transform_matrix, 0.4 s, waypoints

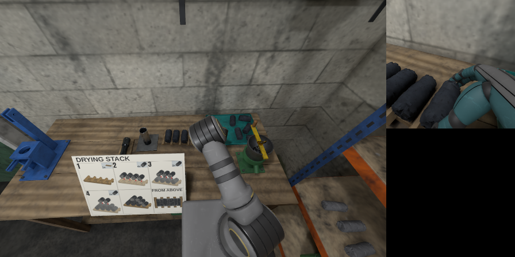R 567 124 52, 3 63 -77, 100 -4 0, 81, tips 11 -13 102, 18 84 105, 3 81 105. Base. Head -3 50. Camera 17 155 761, 64 -3 -77, -5 -100 0
matrix: 0.028 0.999 0.026 0.567 0.773 -0.038 0.633 0.124 0.634 0.002 -0.774 0.052; gripper: 0.081; thumb: 0.011 -0.013 0.102; index: 0.018 0.084 0.105; middle: 0.003 0.081 0.105
base: 0.000 0.000 0.000
head: -0.051 0.872

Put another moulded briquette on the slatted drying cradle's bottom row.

matrix: 0.027 0.999 0.028 0.568 0.774 -0.039 0.633 0.124 0.633 0.005 -0.774 0.042; gripper: 0.067; thumb: 0.009 -0.007 0.103; index: 0.018 0.077 0.107; middle: 0.003 0.070 0.105
head: -0.050 0.871
